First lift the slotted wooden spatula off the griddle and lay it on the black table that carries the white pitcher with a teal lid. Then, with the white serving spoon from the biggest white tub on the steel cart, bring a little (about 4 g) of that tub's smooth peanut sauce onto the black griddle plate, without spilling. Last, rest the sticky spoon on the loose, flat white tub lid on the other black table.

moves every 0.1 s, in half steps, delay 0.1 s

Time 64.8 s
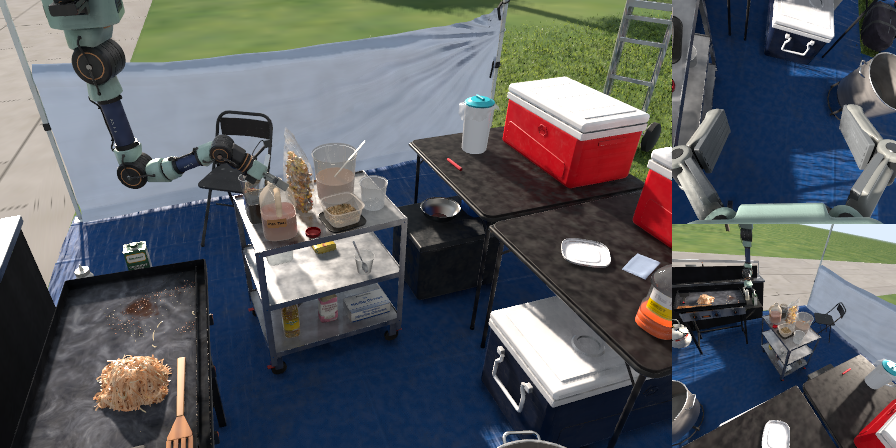C533 R450709623577563507534468412096e331691624

hold
B500503496
B500512485
B500524471
B500536457
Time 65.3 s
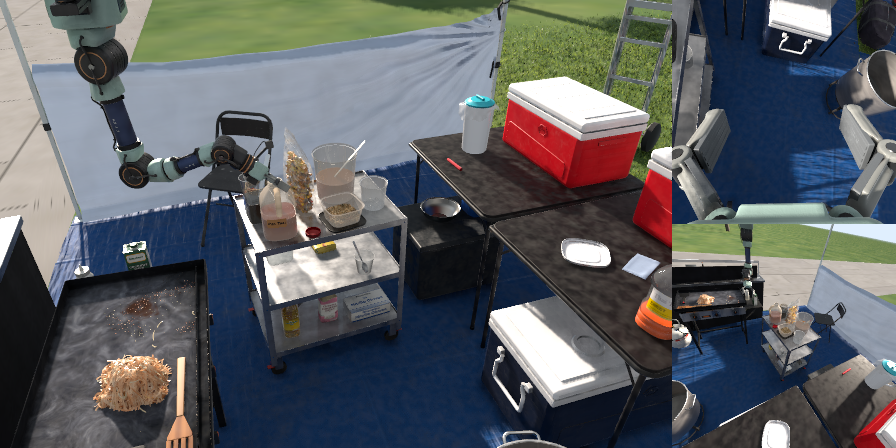C533 R452709622577563506533468411096e333691624

B500545446
B501551437
B502556431
B502560427
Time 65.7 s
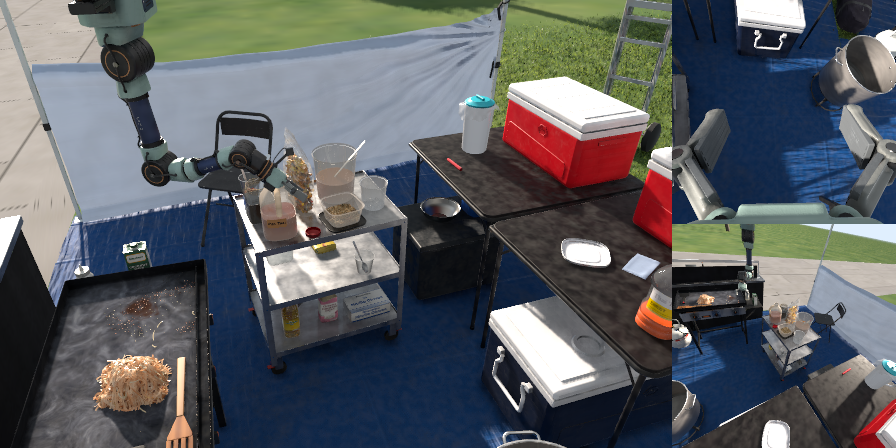C533 R468709606578563494519468407096e351691626

B502559428
B502556431
B502552436
B501544446
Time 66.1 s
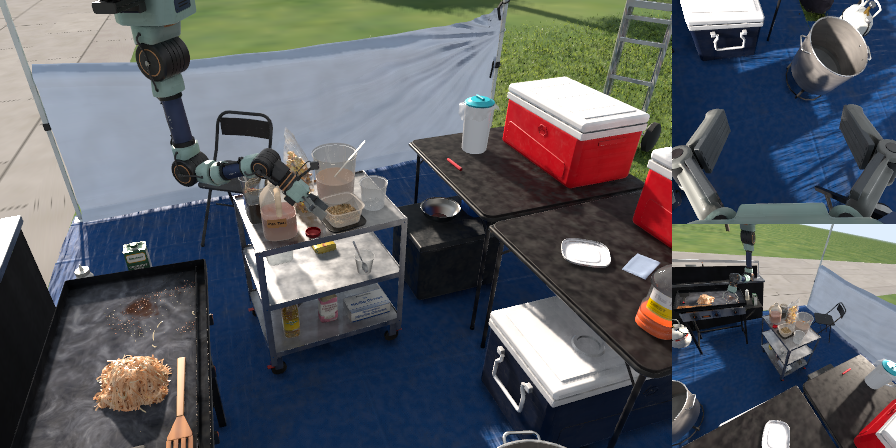C533 R488709576574563475496468405096e376691625

B500534457
B500524470
B500512485
hold
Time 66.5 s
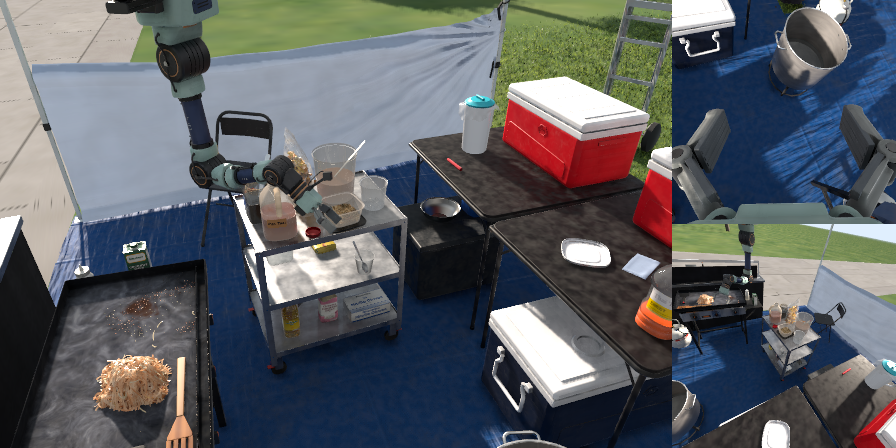C533 R495709560570563467485468407096e392691621

hold
hold
hold
R498500497500500500497
R484498484502506499500
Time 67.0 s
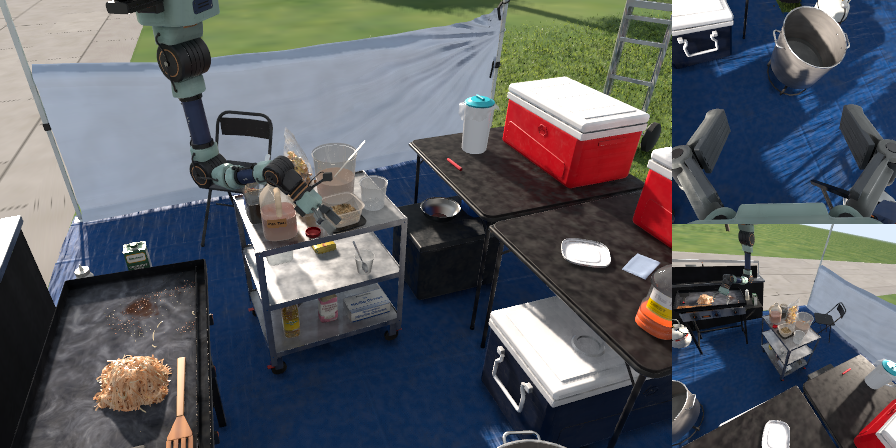C533 R494709560570563466484468407096e392691621

R467496468504512500491
R450496450505518501500
R436494433507524500493
R424494426507528500500
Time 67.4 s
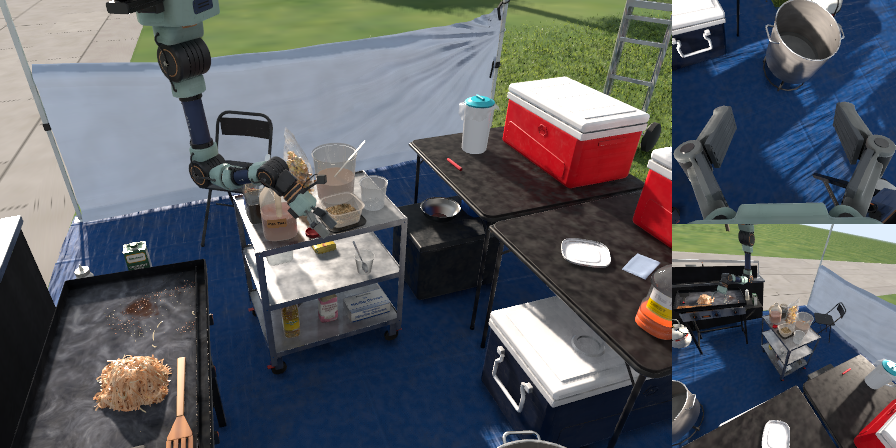C533 R488708553567564463477470407087e391691621

R423492424506528499493
R422494425509528499500
R419494425509530499493
R420492426506530499500
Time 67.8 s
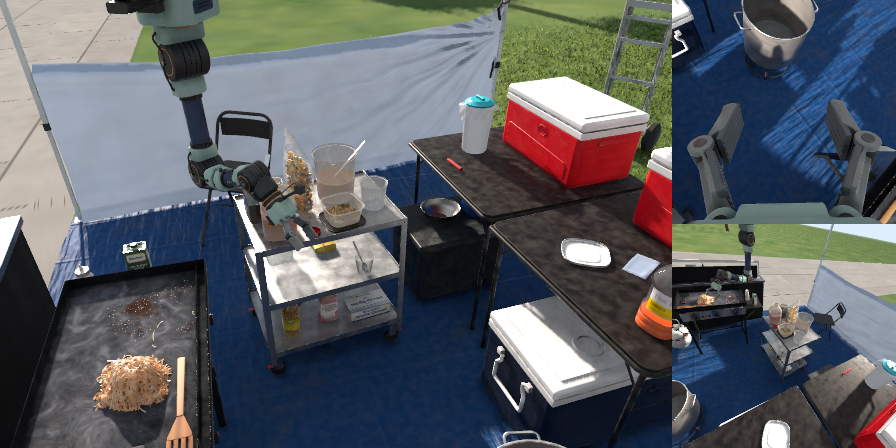C533 R474707540561565455461475411075e390691621

R416492424506530499493
R417492426506528499500
R418492427506528499493
R415492429508530498500
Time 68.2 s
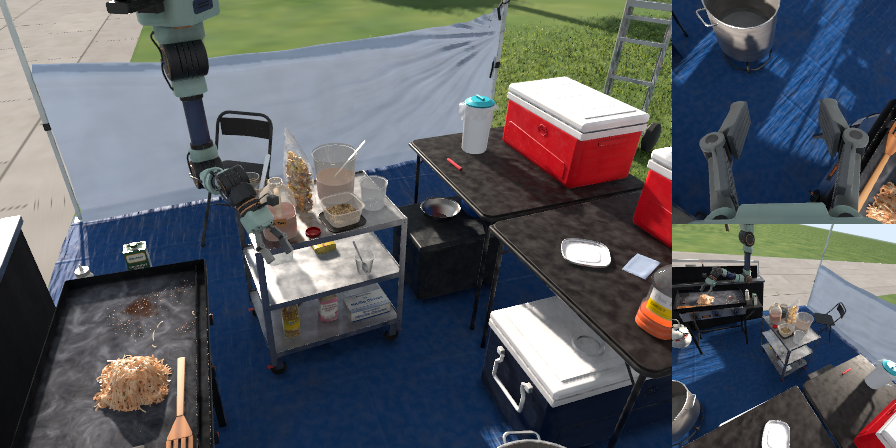C533 R456706524552567447443481420063e391691617

R417492430508530498494
R415492429506530499500
R413492430506528499500
R413492435506528499500
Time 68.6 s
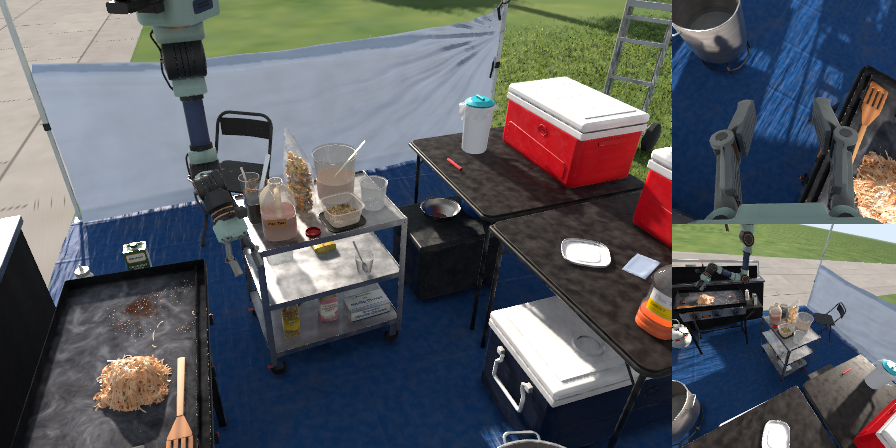C533 R435704507541570441425488434052e392690610

R412490433505528497500
R412490433507528496500
R410492434507530496497
R411490436505530497497
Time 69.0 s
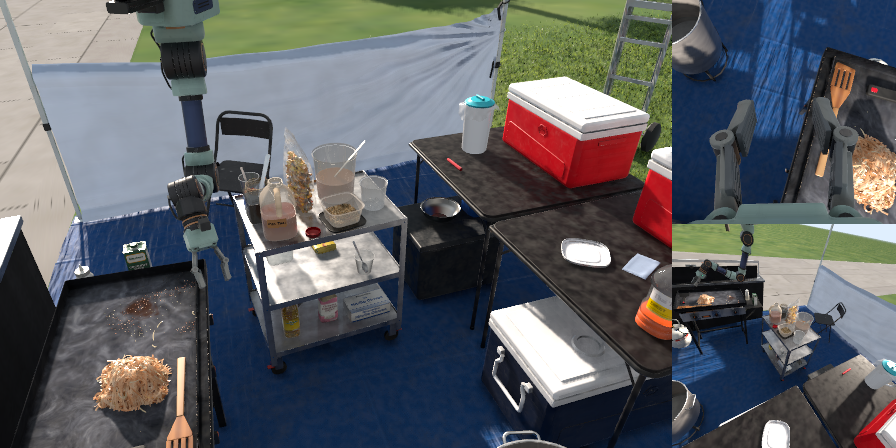C533 R419702495532571438415492448052e390688600

R411492439505528497500
R418492444505526497500
R428492452505524497500
R444494463503518498500
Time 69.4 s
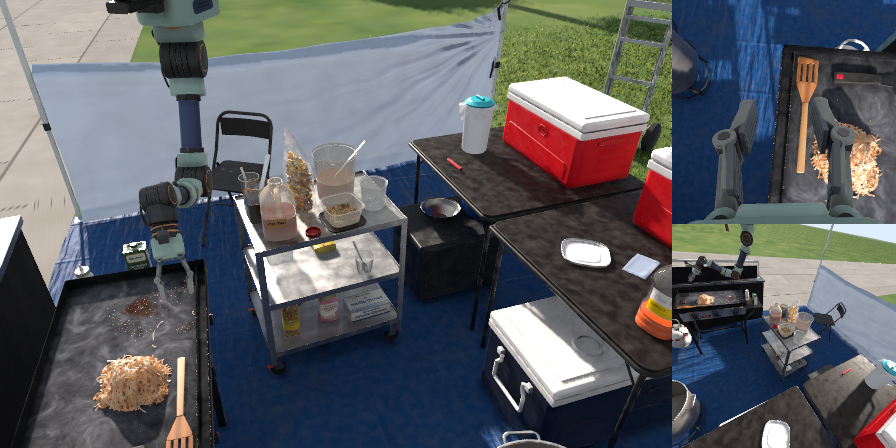C533 R398700480520574435405498468049e387684589

R463496476502512499500
R481498488
hold
hold
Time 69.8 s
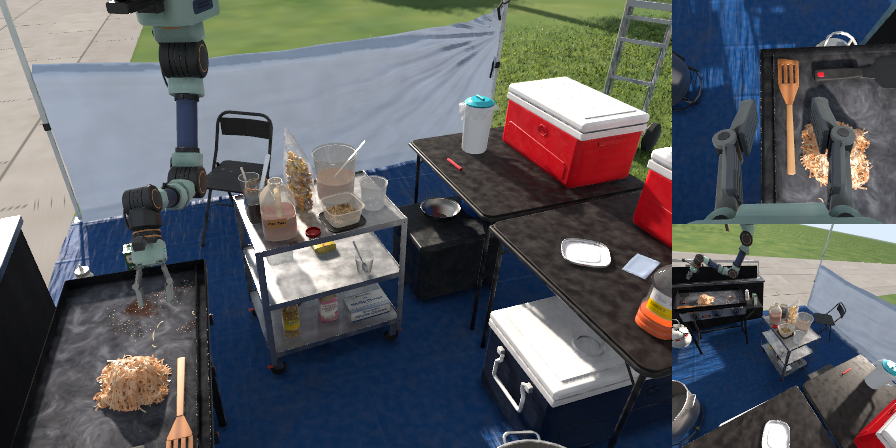C533 R389699474516575435403500477049e385682584

hold
R500502500
R500508500e501510502
R500518500e500520500
R500528500e500530500
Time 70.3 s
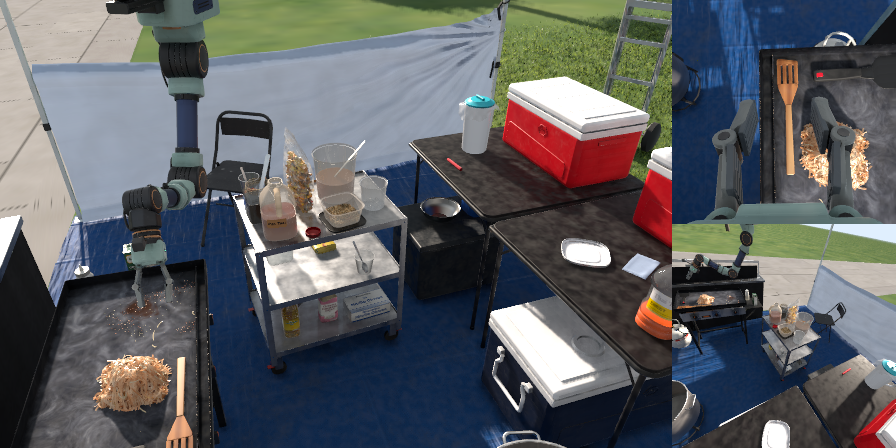C533 R389700474515574435403500477049e385683584

R500534500e500536500
R500544500e501542502
R500552500e500544504
R500550500e500544504
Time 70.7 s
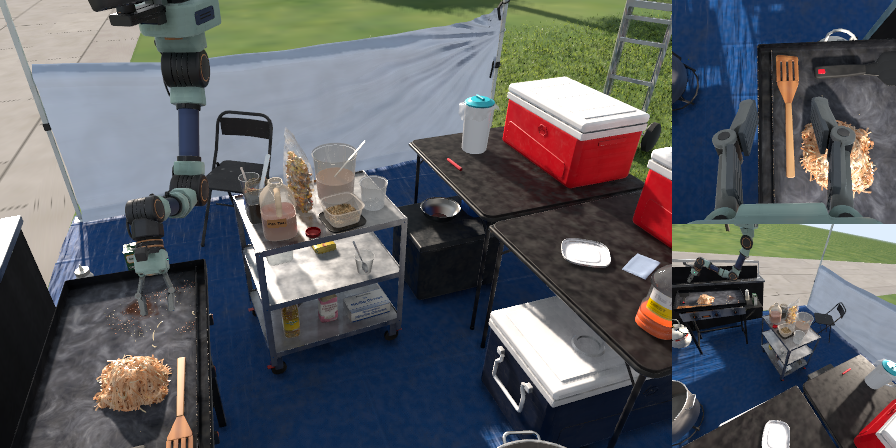C533 R389708474515574435403500477049e385690584

R500544500e501542502
R500542500e501542502
R500540500e500542500
R500538500e500540500
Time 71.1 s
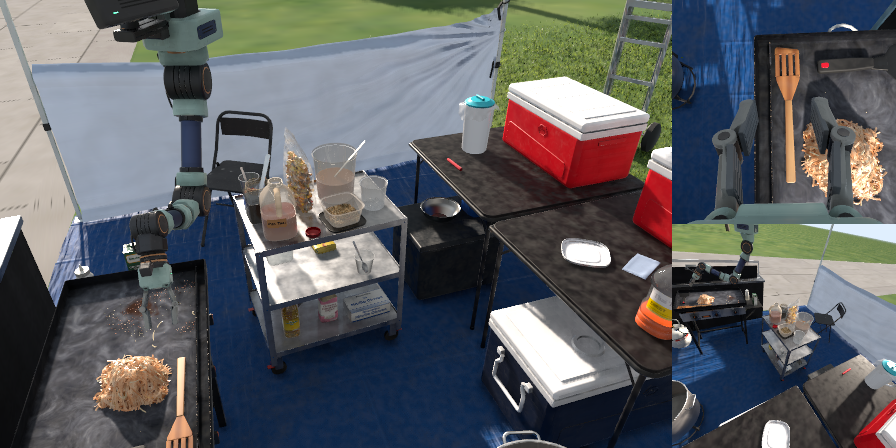C533 R389718474515574435403500477049e385700584

R500542500e501540502
R500542500e501540502
R500538500e500540500
R500538500e500542500
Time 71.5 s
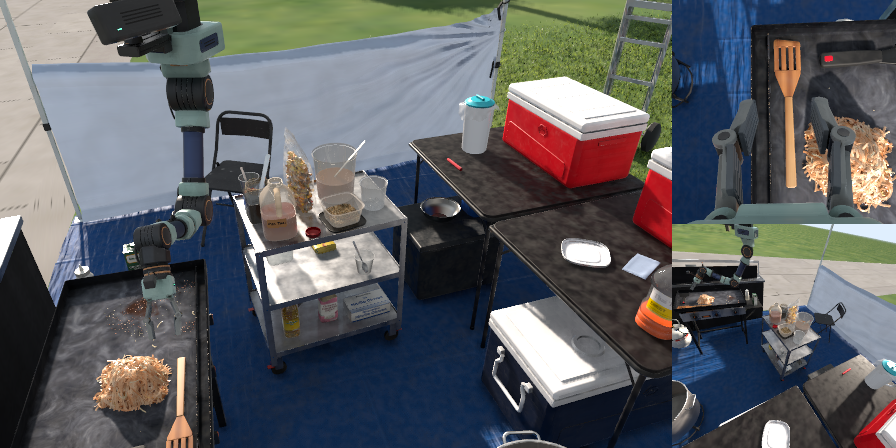C533 R389727474515574435403500477049e385708584

R500540500e500542500
R500542500e501542502
R500540500e500542500
R500542500e500542500
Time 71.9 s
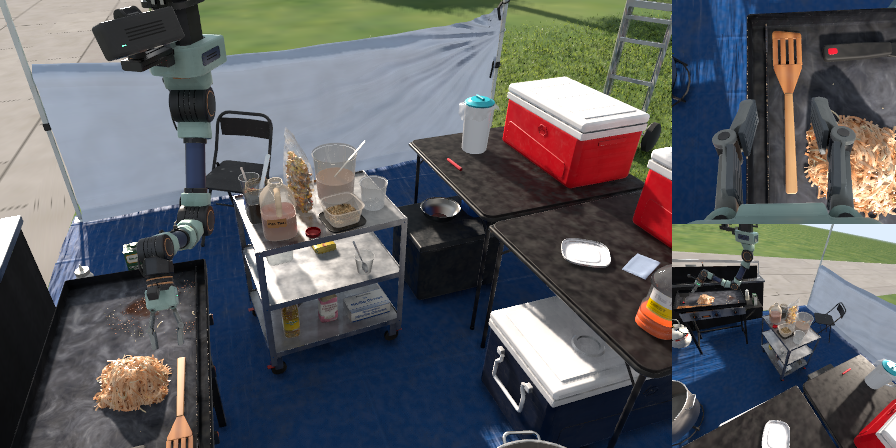C533 R389736474515574435403500477049e385717584

R500542500e500542500
R500540500e500542500
R500542500e500542500
R500542500e500542500
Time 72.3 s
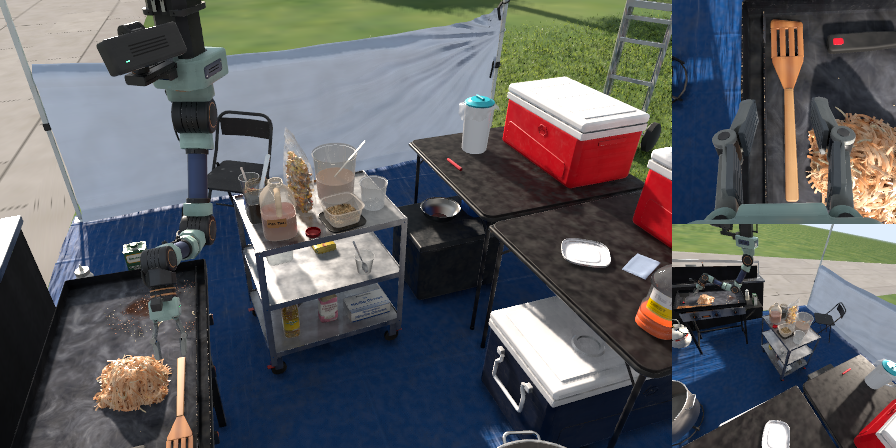C533 R389745474515574435403500477049e385726584

R500540500e500542500
R500542500e500542500
R500544500e500544500
R500538500e500544500
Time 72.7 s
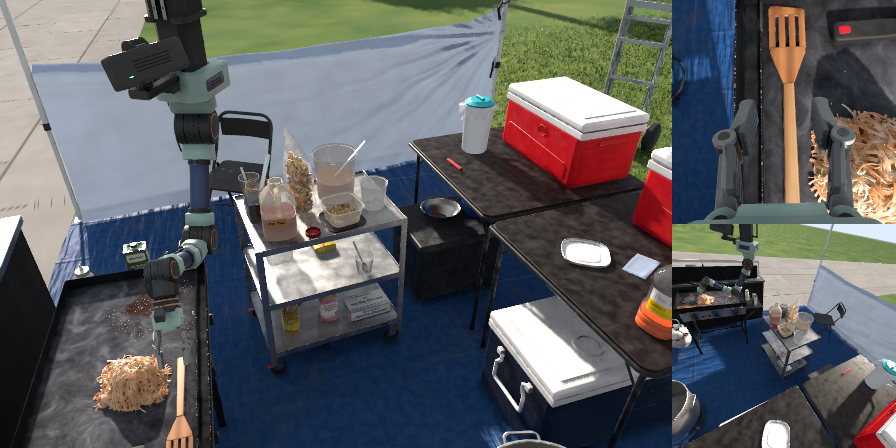C533 R389754474515574435403500477049e385735584

R500530500e501542497
R500520500e501528497
R500510500e500512500
hold
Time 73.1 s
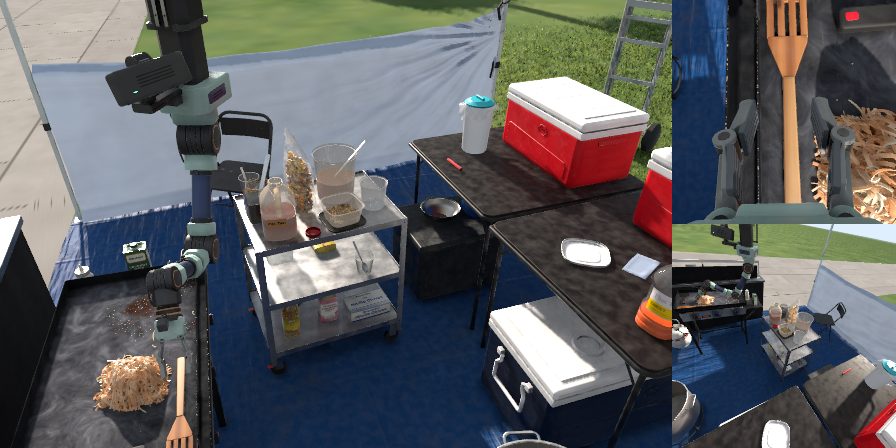C533 R389761474515574435403500477049e385744584

hold
hold
hold
R501504497500500500497
R501516490
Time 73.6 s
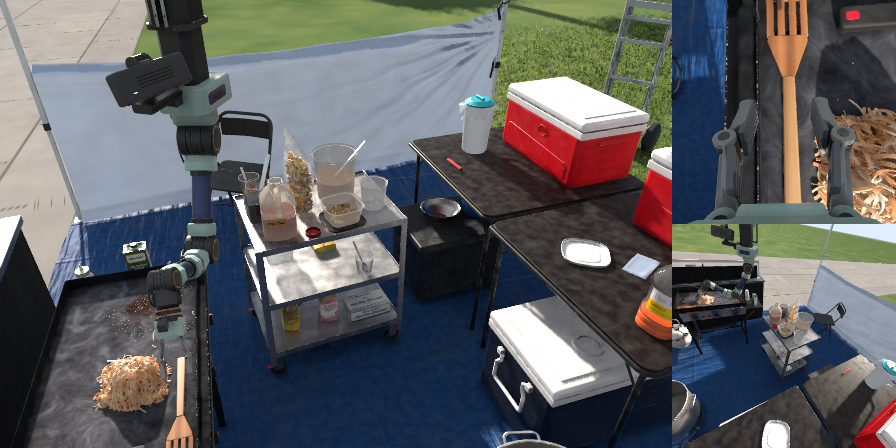C533 R389761474515574435403500477049e385744584

R502528483500502500494
R500542477
R502552471
R502554471
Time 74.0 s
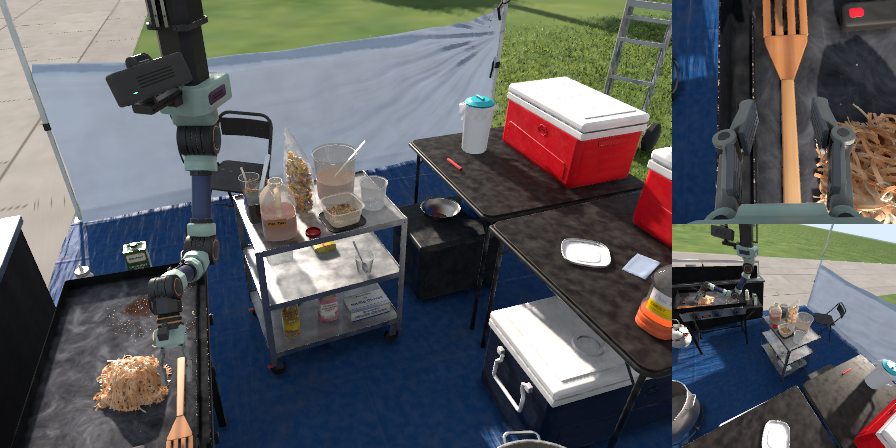C533 R389766471515575435402500478049e385743582

R503548473497500499495
R501540478
R501528486
R500514493
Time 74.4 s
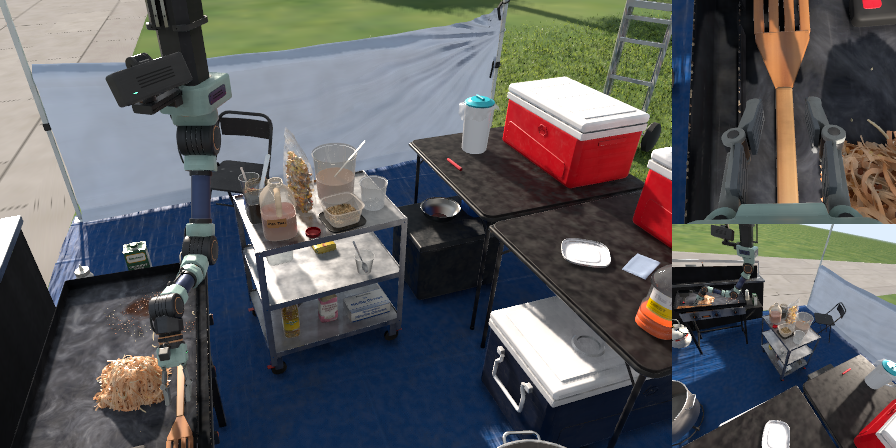C533 R389777465515574435403500478038e385741579

hold
hold
hold
R500502500
R500506500
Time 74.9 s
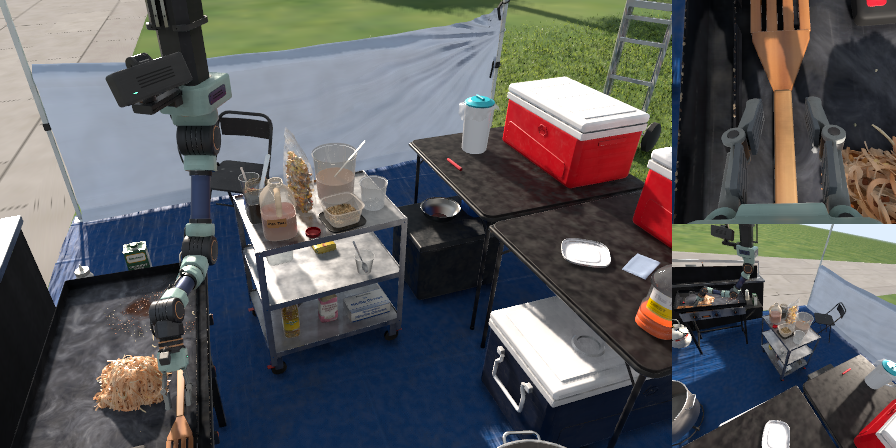C533 R389779464515574434403500478038e385741578

R500510500
R500512500
R500512500
R500512500
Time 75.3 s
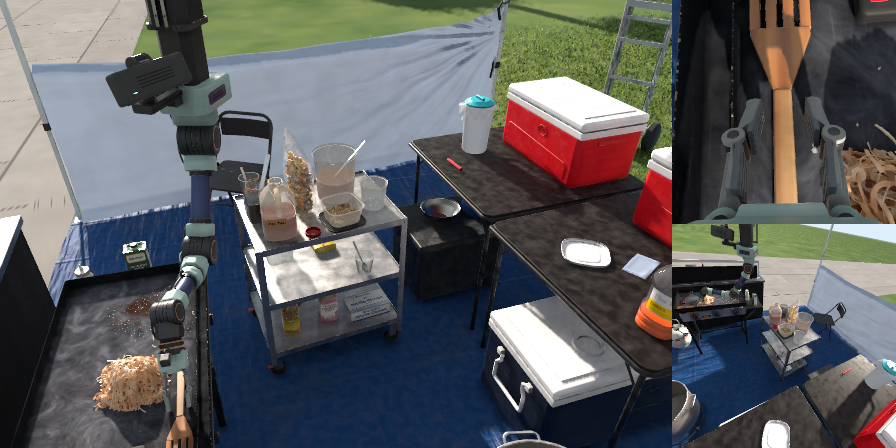C533 R389781464515574434402500478038e385741578

R500500500
hold
hold
hold
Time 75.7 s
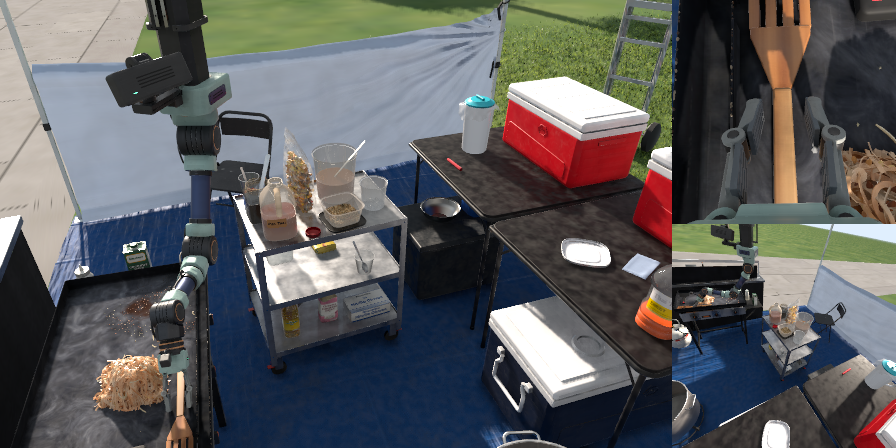C533 R389781464515574434402500478038e385741578

hold
hold
R500498500
R500496500500500500462
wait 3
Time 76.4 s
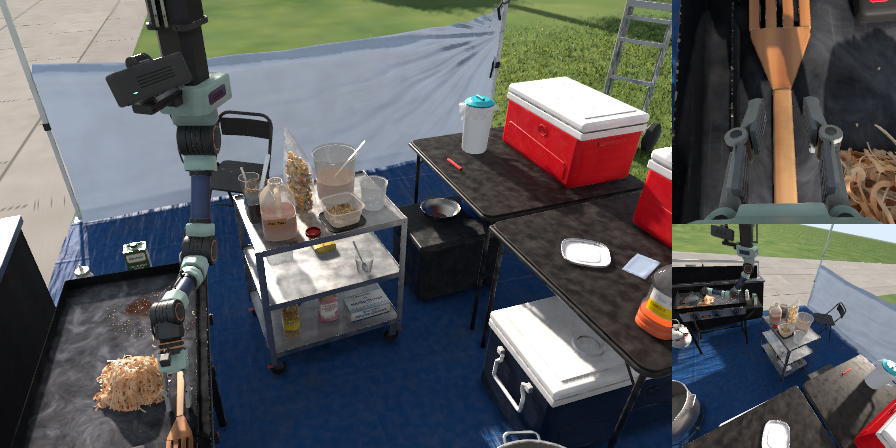C533 R389780464515574434402500478030e385741578

hold
hold
hold
hold
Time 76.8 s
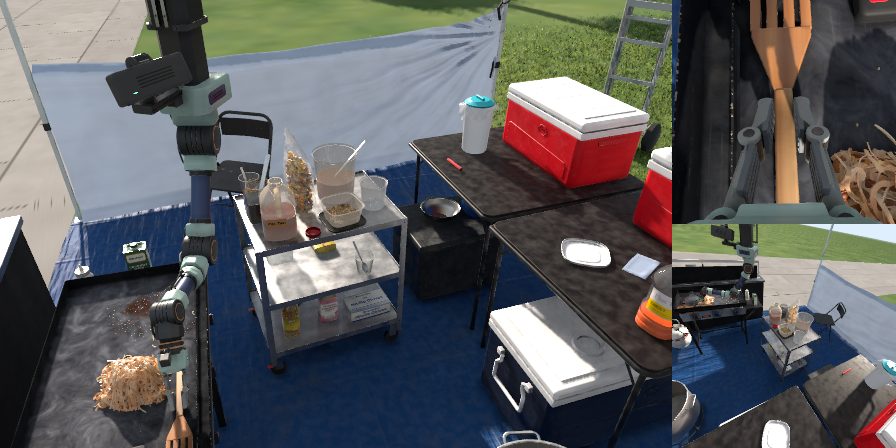C533 R389780464515574434402500478018e385741578

R499480503
R500458504
R501438506502498499500
R505426509
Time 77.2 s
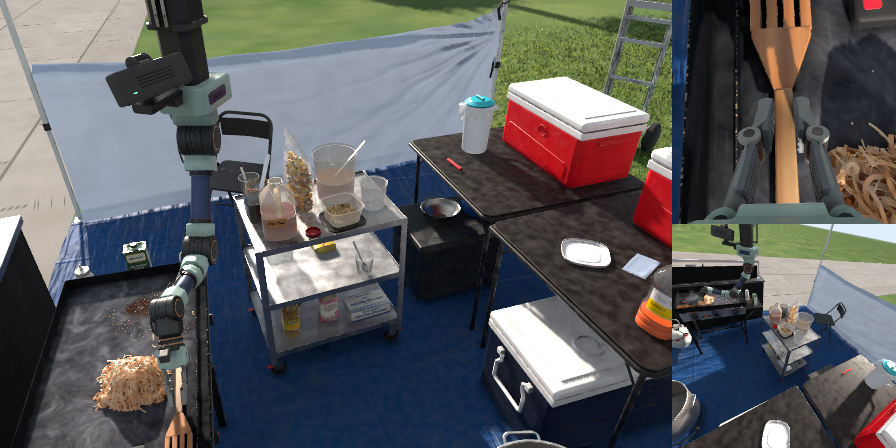C533 R389776465515574434402500478018e385741579

R513420511501496502500
R526424517501492502500
R544426523502486499500
R557430527502482499500
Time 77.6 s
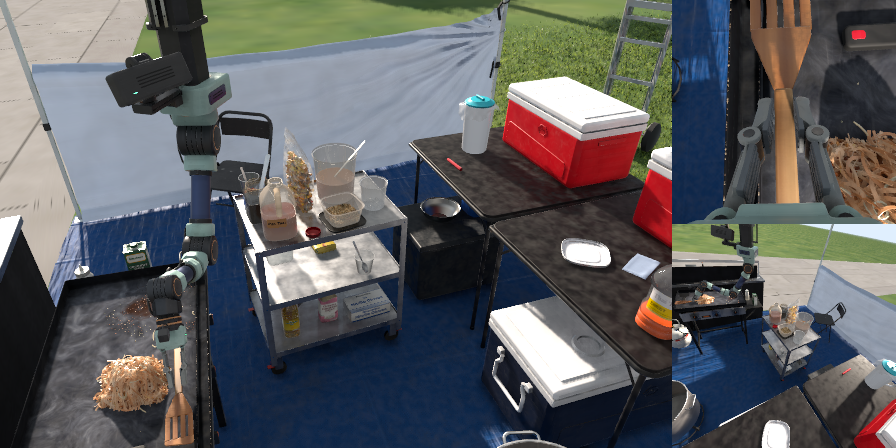C533 R392760467517574435403500475018e386740578

R572436528503478501500
R578442531503476501500
R582444533503474501500
R580446534503476501500
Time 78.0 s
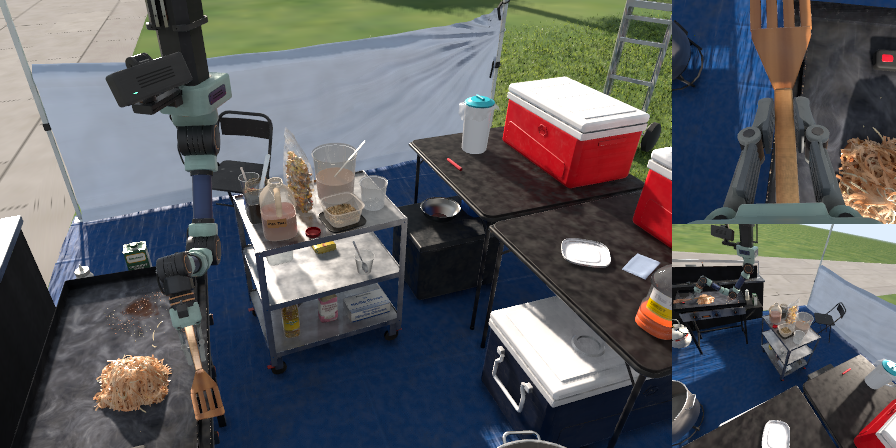C533 R407746474526575439408500461018e389739576

R573452529503478501500
R564458525502480499500
R548468518502484499500
R530478512502490499500
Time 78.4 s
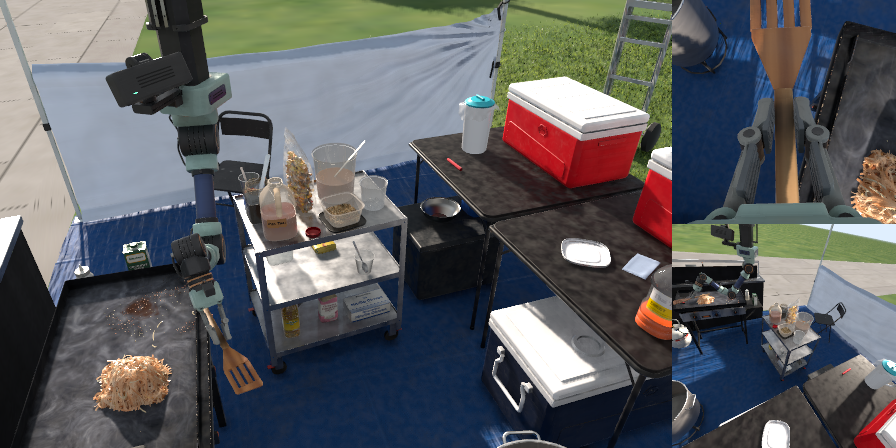C533 R422735480534576445415500447018e394737573

R517488506
R505496501500498500500
hold
hold
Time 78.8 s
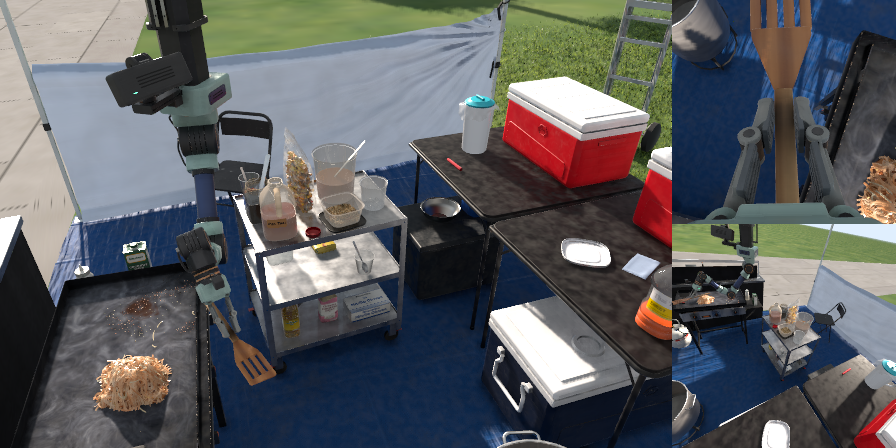C533 R427732482537577447418500443018e396736571

B500500501
B497504507
B491512519
B483520533
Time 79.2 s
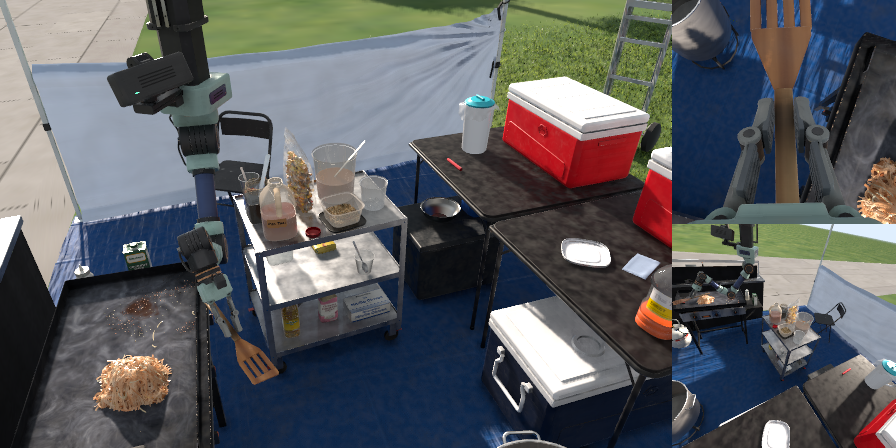C533 R429732483538577448419500441018e397736572

B476528547
B471534557
B467538566
B464541571
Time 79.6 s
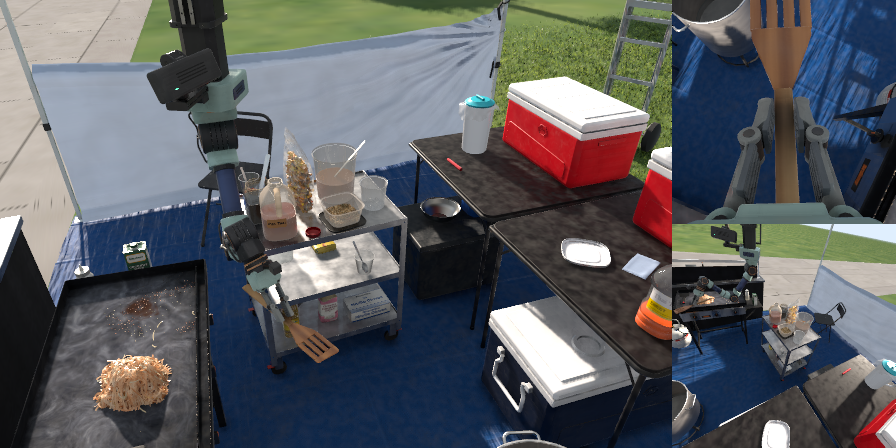C533 R465732497545577454428500430018e417736579

B461543575
B461543575
B464540570
B467538566
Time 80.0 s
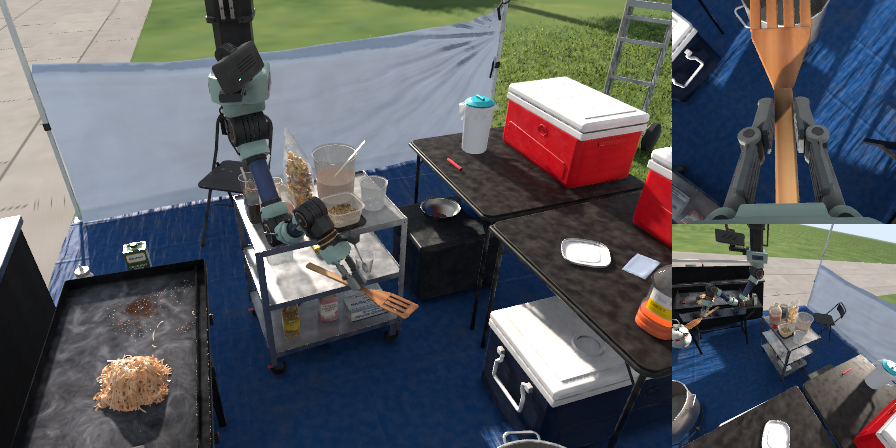C533 R513732529554577465445500416018e448736597

B470534559
B476527547
B483520534
R496500498 B490512522
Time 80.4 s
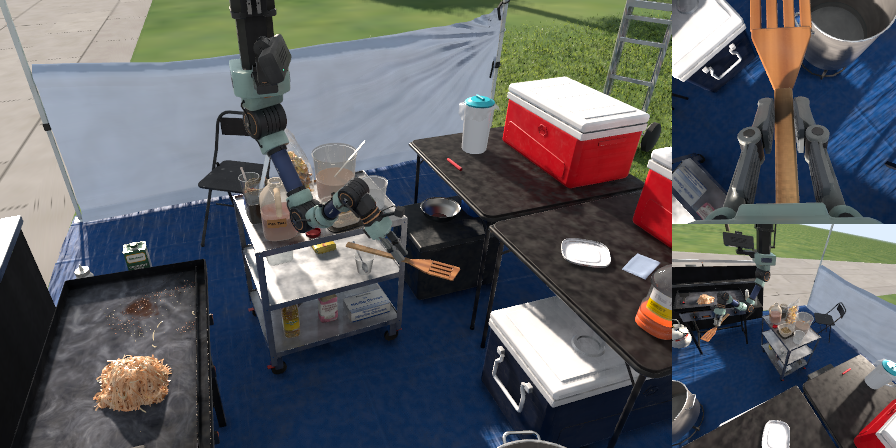C533 R543732558559577474460500408018e469736617

B496506510
B499507509
B499515519
B498527535
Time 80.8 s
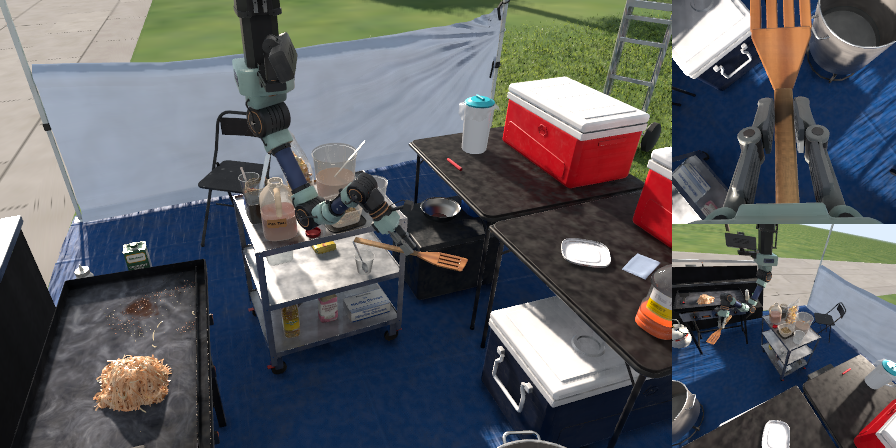C533 R549733564560577476463500407018e474736622

B496538549
B494546559
B492552566
B492556571
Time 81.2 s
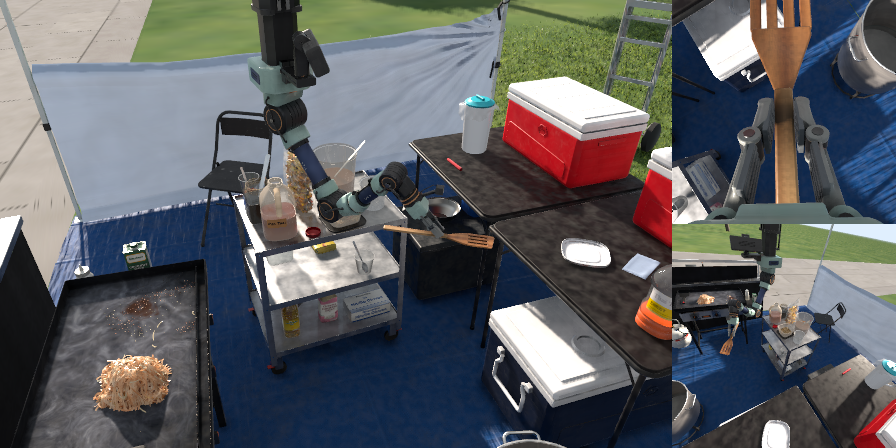C533 R579733591563577486479500402018e493736633

B491557574
B491556574
B492553570
B493549564
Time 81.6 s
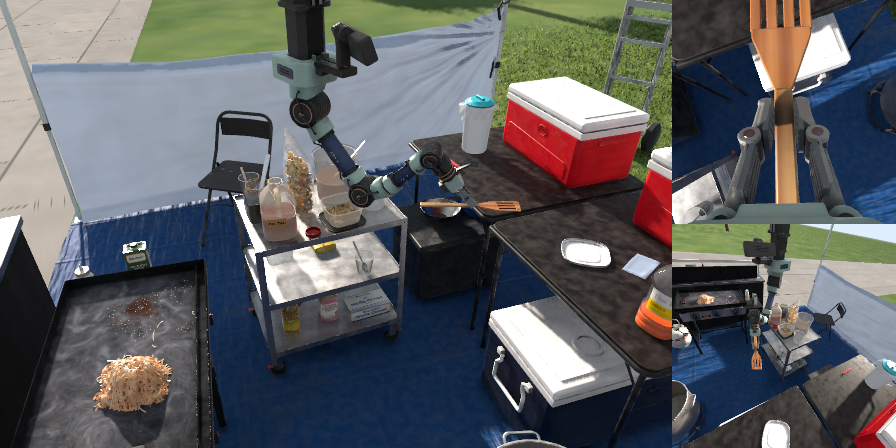C533 R614733635564577500501500400018e520736657

B494542554
B496534544
B497524532
B499513518
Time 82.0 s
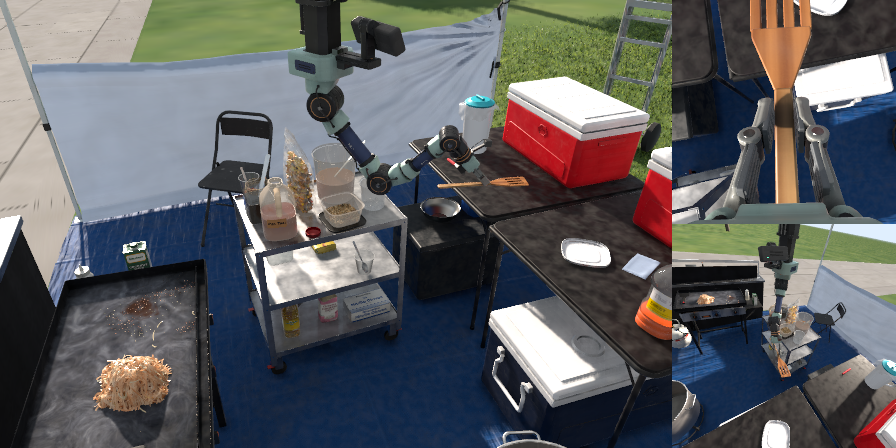C533 R632732670563577510516500401018e537736679

B501506509
B504507511
B509516523
B513527538
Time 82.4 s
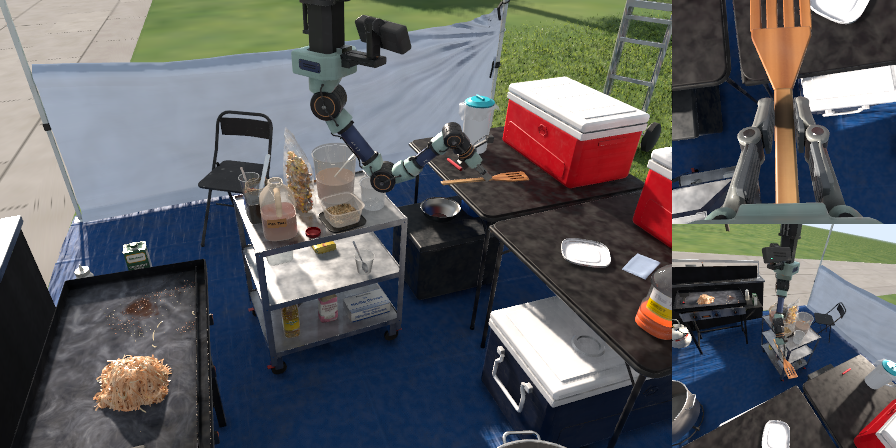C533 R635733678563577513520500402018e541736685

B517536552
B520542561
B523548569
B523551573
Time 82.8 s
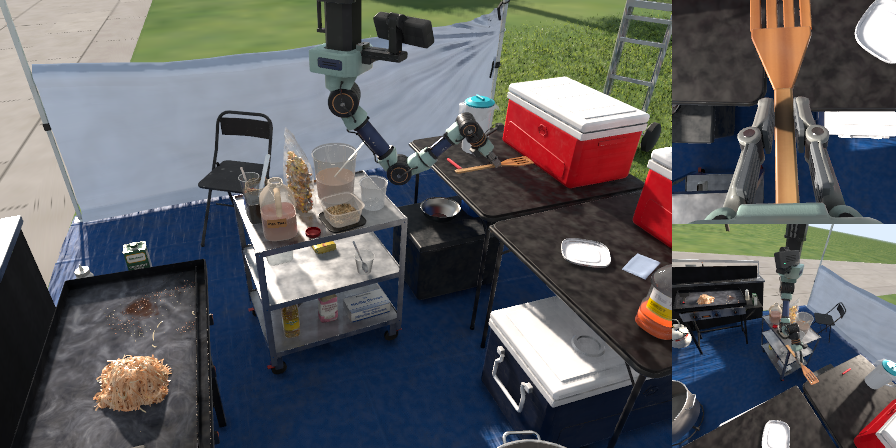C533 R653733709560577523536500407018e556736699

B524552575
B523550572
B521547567
B519543563
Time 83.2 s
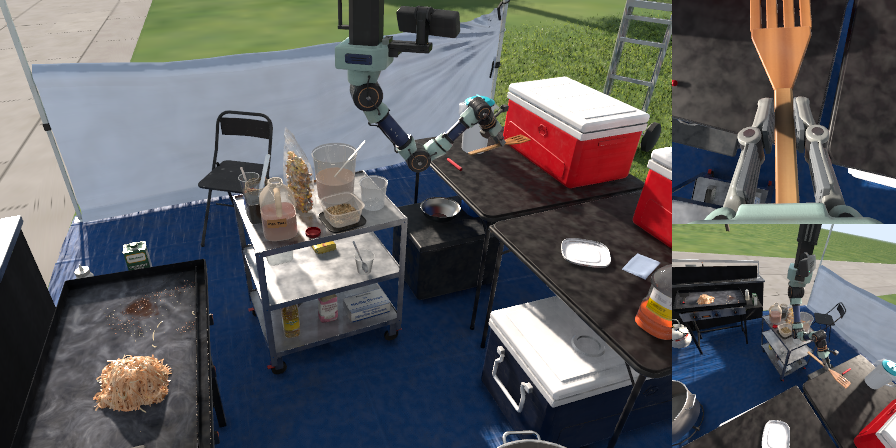C533 R669733756553577535555500417018e577736724

B517536553
B514528541
B510520529
B505510515
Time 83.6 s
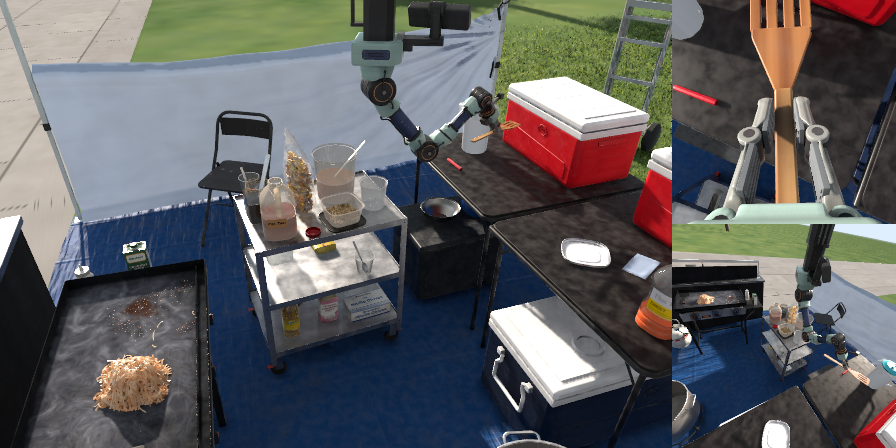C533 R673732789548577543567500426018e587736746

hold
hold
hold
hold
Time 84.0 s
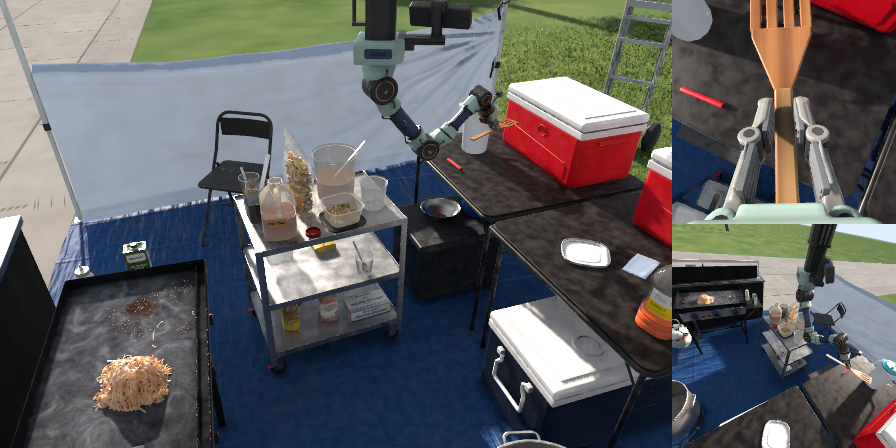C533 R673733792547577544568500427018e589736749

R501504502
R505522504500498500500
R509544507502496499500
R513568511502494499500
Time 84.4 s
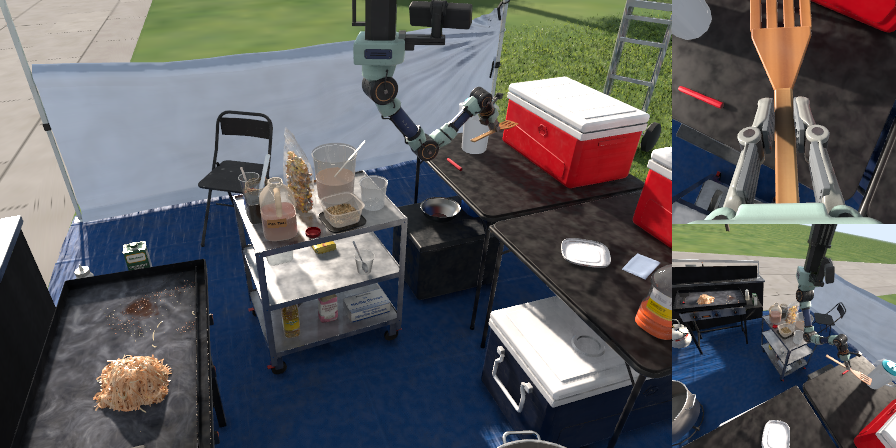C533 R674736793546577545569500428018e588736749

R517588513501492497500
R519598517501492497500
R519604517503492498500
R520606518503492498500
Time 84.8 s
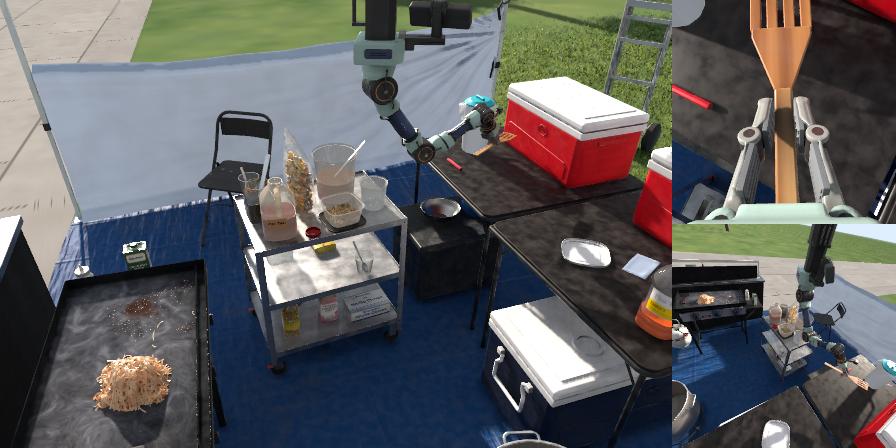C533 R678755796544576548573500432018e584739748

R519602517501492497500
R519602517501492497500
R518602515501492497500
R514600512501494497500
